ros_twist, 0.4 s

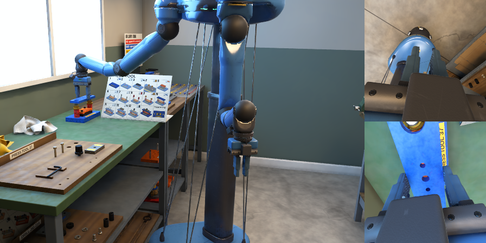R 273 -801 985, 0 0 -100, -59 81 0, 58. L 269 448 900, 0 1 -100, 87 -50 0, 21. Base. Camera 1192 1192 1376, -63 -73 -24, -76 65 2

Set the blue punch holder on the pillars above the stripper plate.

right_twist: {linear: {x: 0.002, y: -0.006, z: -0.042}, angular: {x: 0.00, y: 0.00, z: 0.00}}
right_gripper: {position: 0.048}
left_twist: {linear: {x: 0.000, y: 0.000, z: 0.000}, angular: {x: 0.00, y: 0.00, z: 0.00}}
left_gripper: {position: 0.021}
cmd_vel: {linear: {x: 0.000, y: 0.000}, angular: {z: 0.000}}
